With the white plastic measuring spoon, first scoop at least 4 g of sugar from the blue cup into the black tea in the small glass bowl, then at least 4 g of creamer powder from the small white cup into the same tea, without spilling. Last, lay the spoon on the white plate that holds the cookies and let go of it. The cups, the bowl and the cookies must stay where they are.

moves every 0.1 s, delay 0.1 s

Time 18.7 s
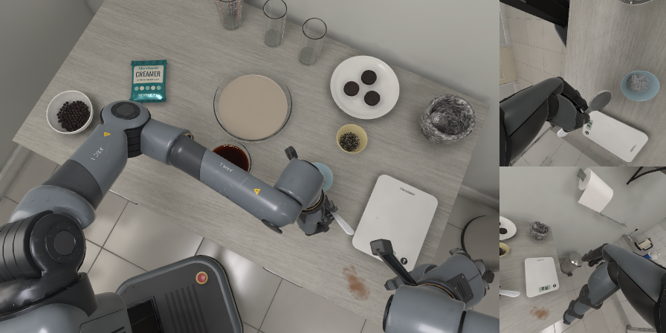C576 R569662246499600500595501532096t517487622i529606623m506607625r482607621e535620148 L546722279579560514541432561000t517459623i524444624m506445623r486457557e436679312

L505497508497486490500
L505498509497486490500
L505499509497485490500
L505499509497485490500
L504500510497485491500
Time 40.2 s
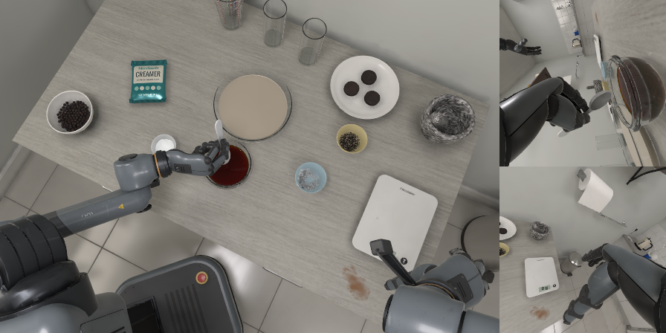C576 R569662246499600500595501532096t517487622i529606623m506607625r482607621e535621148 L479731320558535574419525552000t517460623i524445624m506446623r486457557e366685252

hold
L503498499500501500500
L519489495501502503500
L537481491503504507500
L547483489504504508500
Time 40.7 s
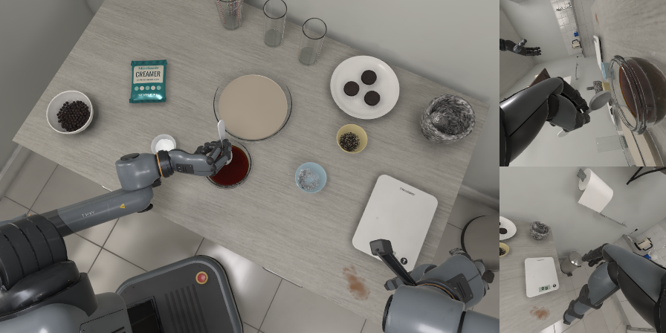C576 R569661246499600500595500532096t517487622i529606623m506607625r482607621e535621148 L485728319558536573419522555000t517460623i524445624m506446623r486457557e367687257

L550489489503504507500t500489496i500506498
L551494488503504506500
L551497487503503506500
L551499487503503507500
L552501487503504507500
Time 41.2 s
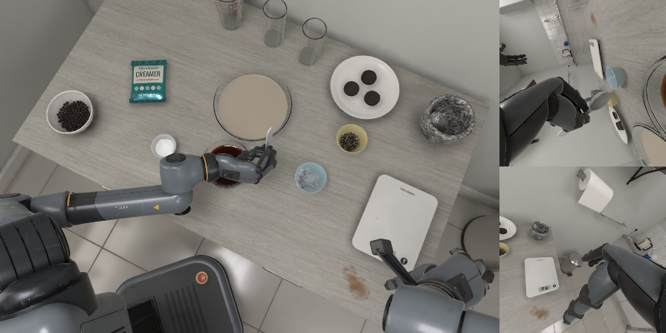C576 R569662246499600500595500532096t517487622i529606623m506607625r482607621e535621148 L513724312558539571421507561000t517460623i524445624m506446623r486457557e384696276

L551504488503504506500
L550507488504504506500
L548513487504505507500
L543518488504505507500
L525513493503503505500
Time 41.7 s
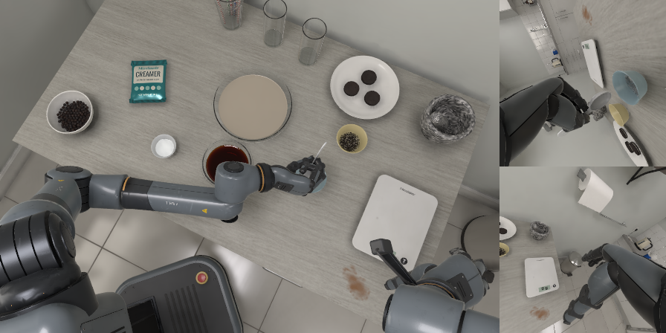C576 R570662246499600500595500532096t517487622i529606623m506607625r482607621e535621148 L541728306559541570426492567000t517460623i524445624m506446623r486457557e411701288

hold
L499500499
L498499500499501500500
hold
hold
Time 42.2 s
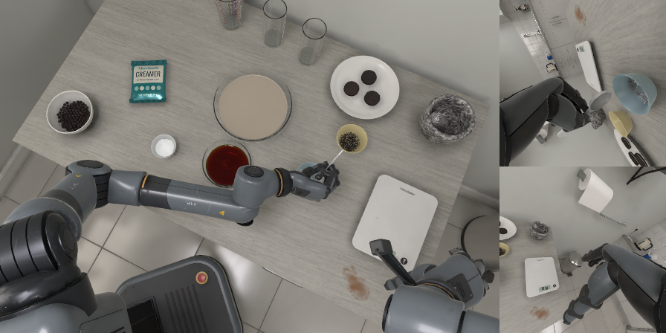C576 R569661246499600500595500532096t517487622i529606623m506607625r482607621e535621149 L545730305559542569428489568000t517460623i524445624m506446623r486457557e413700290

hold
hold
L500517499499499499500
L501532499498499498500
L501530498
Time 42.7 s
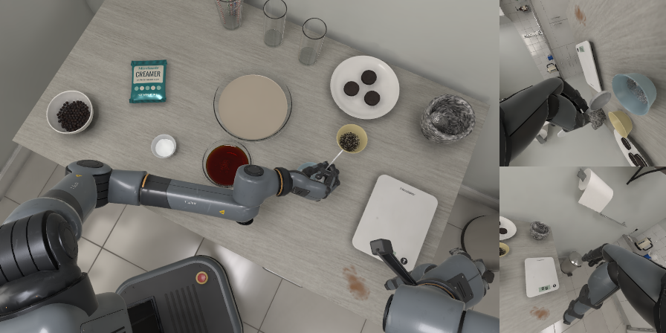C576 R569662246499600500595500532096t517487622i529606623m506607625r482607621e535621148 L545736304559542569427490568000t517460623i524445624m506446623r486457557e413703285

L501519498
L503510496
L506503494
L508500493t502489496m500506497
L508500493
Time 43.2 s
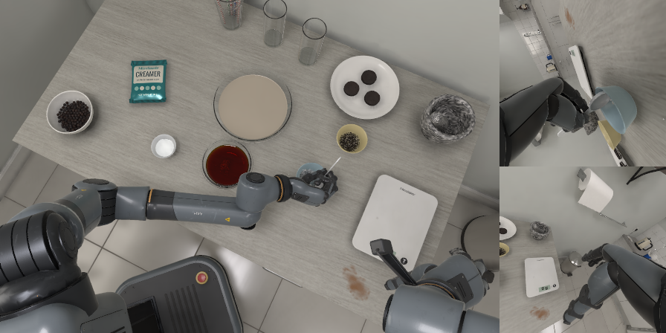C576 R569662246499600500595501532096t517487622i529606623m506607625r482607621e535621148 L547743302559542569427491568000t517460623i524445624m506446623r486457557e416706280

L504502497501500501500
L499503501
L496504503501500501500
L495503504
L495502504
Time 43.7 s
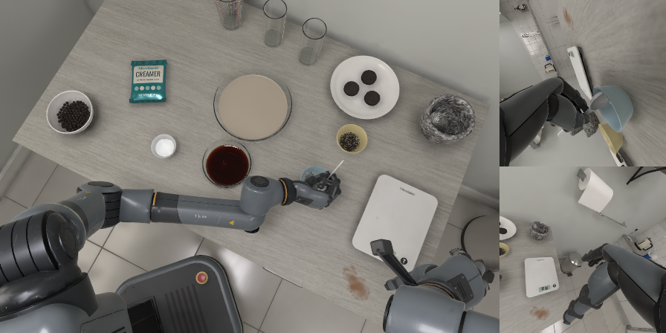C576 R569662246499600500595501532096t517487622i529606623m506607625r482607621e535621148 L548744302559542570427489568000t517460623i524445624m506446623r486457557e417706279

L495501504501500502500
L495501504503500504500
L495500505504500504500
L494500505504500504500
L494499504503500504500
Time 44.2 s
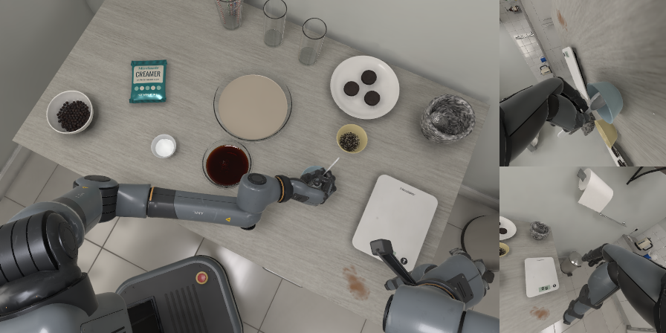C576 R570662246499600500595501532096t517487622i529606623m506607625r482607621e535621148 L545745304556541571428483567000t517460623i524445624m506447623r486457557e415704283

L495499504503500504500
L495499504503500503500
L496498504503500503500
L497498502503500504500
L499498501504500505500
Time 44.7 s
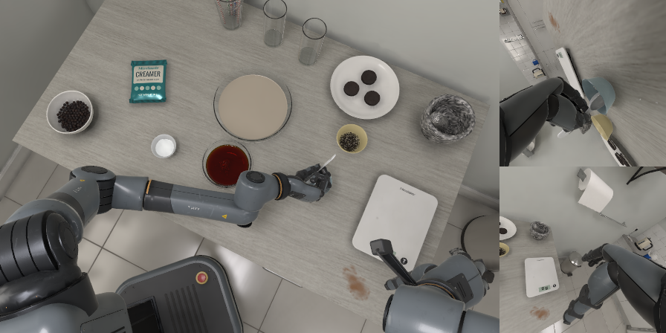C576 R569662246499600500595501532096t517487622i529606623m506607625r482607621e535621148 L542744307554541574429474566000t517460623i524445624m506447623r486457557e414701288

L500499500505500507500
L501498499508500509500
L502498497510500511500
L503498497510499511500
L504499497509499511500
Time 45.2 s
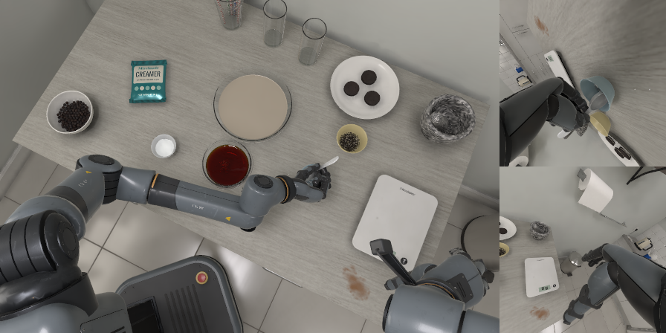C576 R569662246499600500595501532096t517487622i529606623m506607625r482607621e535621148 L543743306547538579435454561000t517460623i524445624m506447623r486457557e421699293

L504500497508500511500
L504499496508500511500
L504499496508500510500
L504499496507500508500
L504499496506500508500
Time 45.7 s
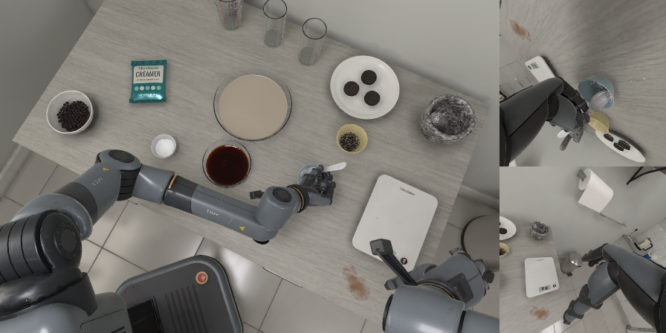C576 R570662246499600500595501532096t517487622i529606623m506607625r482607621e535621148 L545743305540534585446433551000t517460623i524445624m506447623r486457557e430698294

L505498495506500508500
L507497494507500507500
L507497494507499508500
L508498493508499510500
L508498492510500512500
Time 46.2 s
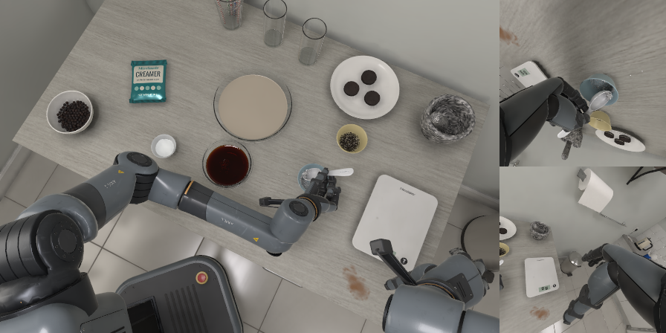C576 R569662246499600500595500532096t517487622i529606623m506607625r482607621e535621149 L548742302535528589458420542000t517460623i524445624m506447623r486457557e441698291

L508498493511500513500
L507499494511500513500
L505499495509500511500
L504499496507500509500
L503500497507499508500
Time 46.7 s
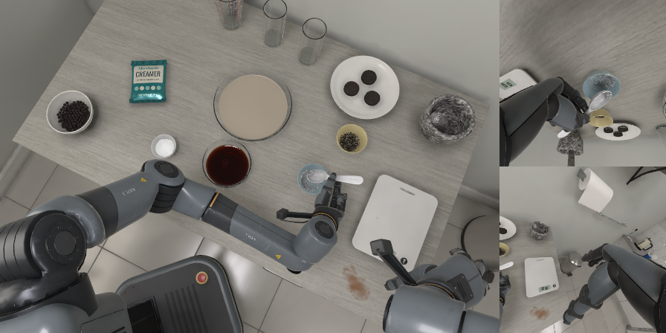C576 R570662246499600500595501532096t517487622i529606623m506607625r482607621e535621148 L551741299530517594478406525000t517460623i524445624m506447623r486457557e454696286

L503501497507499508500
L504502496508500510500
L504502496509500511500
L503501497506500508500
hold
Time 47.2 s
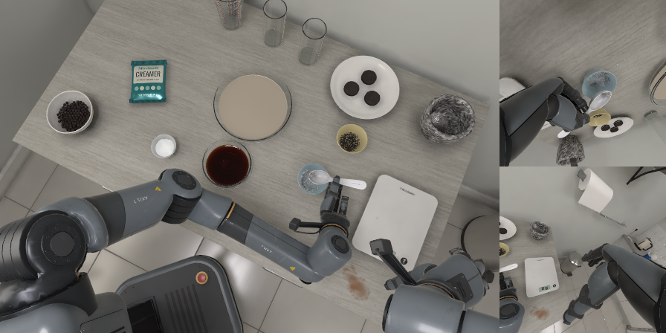C576 R570662246499600500595501532096t517487622i529606623m506607625r482607621e535621148 L553741297527508596495401510000t517460623i524445624m506447623r486457557e463694280

hold
hold
hold
hold
hold
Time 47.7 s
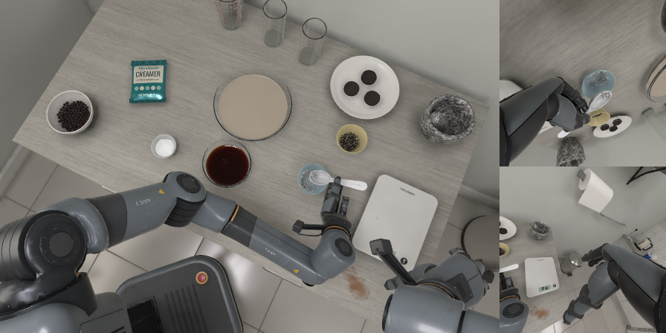C576 R569662246499600500595501532096t517487622i529606623m506607625r482607621e535621148 L553741297527508596496401509000t517460623i524445624m506447623r486457557e463694280

L500499500501500500500
L494494502501498500500
L482484506500494499500
L470479511499491498500
L462484512498490498500
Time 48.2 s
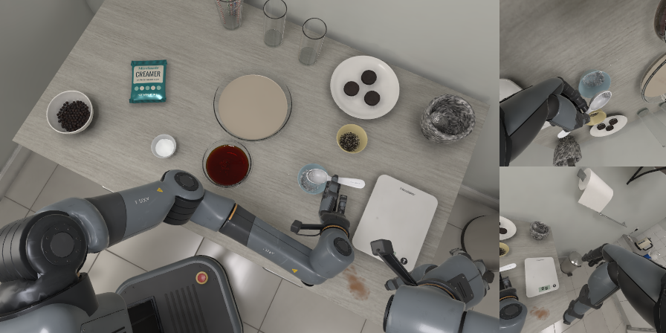C576 R570662246499600500595501532096t517487622i529606623m506607625r482607621e535621148 L548737299522508597495401509000t517460623i524445624m506447623r486457557e458695284

L459491513498490497500
L458495513498491496500
L457497512498491494500
L457497512497491493500
L457497513496491491500
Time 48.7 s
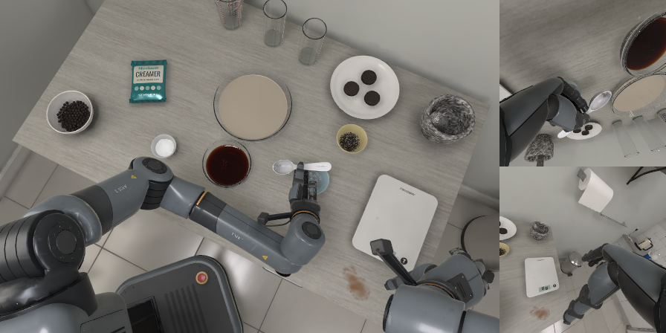C576 R570662246499600500595501532096t517487622i529606623m506607625r482607621e535621148 L525733306506512599485402513000t517460623i524445624m506447623r486457557e438699291

L458497513495491488500
L462496511495492486500e454501503
L468496509495493485500
L474496508495494485500
L479495507495495484500
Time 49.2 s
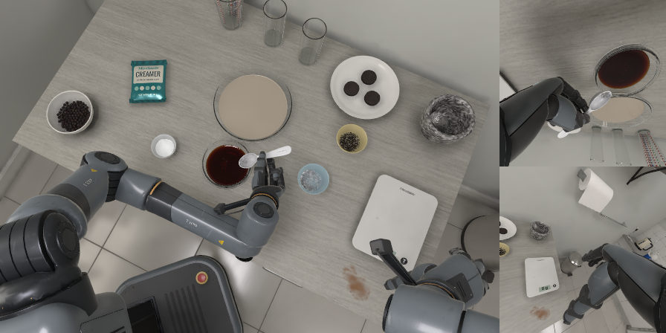C576 R569662246499600500595501532096t517487622i529606623m506607625r482607621e535621148 L504731312496522597459411519000t517460623i524445624m506447623r486457557e414698293

L484495506495496484500
L486496505494498484500
L488497505493499484500
L488498506492499485500t500489496i500505498
L488498507491499485500
